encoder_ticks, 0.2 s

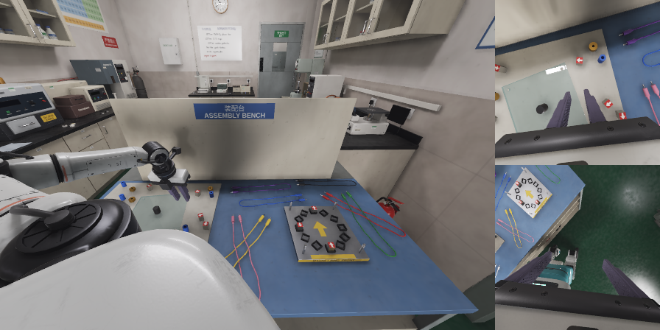R joints 149 32 -99 85 -40 115 -119, 335 -163 524, 0 0 -100, 0 -100 0, 128. L joints 89 126 -103 109 -104 63 35, 209 656 87, 19 20 -96, 74 -67 0, 33. Torso joints 403. Base. Head 54 32. Camera 123 72 574, 50 68 -53, 81 -59 0
3742,2410,920,3012,1593,3361,690,128,3062,3478,875,3294,870,2768,2449,33,403,0,0,2048,2659,2412

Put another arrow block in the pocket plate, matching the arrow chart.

3742,2410,920,3013,1592,3360,690,128,3061,3551,876,3269,882,2774,2442,33,404,0,0,2048,2659,2412
